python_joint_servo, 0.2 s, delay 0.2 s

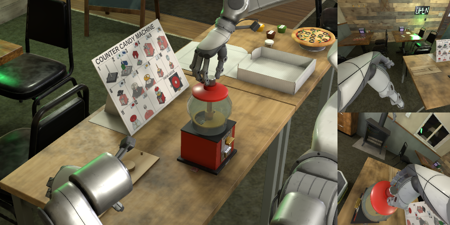R joints 112 85 -118 105 -35 47 123, 541 -241 301, -2 3 -100, 33 94 2, 36, tips 14 25 134, 25 77 136, 6 76 136, -12 77 131. L joints -3 78 43 104 -78 85 -148, 443 449 393, 8 -54 -84, -99 -14 0, 104, tips 9 10 133, 25 -112 135, 6 -113 135, -11 -113 131. Torso joints 656. Base. Camera -109 1046 1092, 45 -71 -54, -85 -53 0
right.servo_j([1.955, 1.488, -2.055, 1.833, -0.607, 0.813, 2.140])
right.gripper.move(0.036)
right.move_thumb(0.014, 0.025, 0.134)
right.move_index(0.025, 0.077, 0.136)
right.move_middle(0.006, 0.076, 0.136)
right.move_ring(-0.012, 0.077, 0.131)
left.servo_j([-0.046, 1.363, 0.749, 1.821, -1.365, 1.492, -2.585])
left.gripper.move(0.104)
left.move_thumb(0.009, 0.010, 0.133)
left.move_index(0.025, -0.112, 0.135)
left.move_middle(0.006, -0.113, 0.135)
left.move_ring(-0.011, -0.113, 0.131)
torso.move(0.656)
base.move(0.000, 0.000, 0.000)

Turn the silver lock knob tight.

right.servo_j([1.815, 1.256, -1.914, 1.525, -0.479, 1.415, 1.373])
right.gripper.move(0.035)
right.move_thumb(0.014, 0.024, 0.134)
left.servo_j([-0.047, 1.363, 0.752, 1.822, -1.364, 1.493, -2.585])
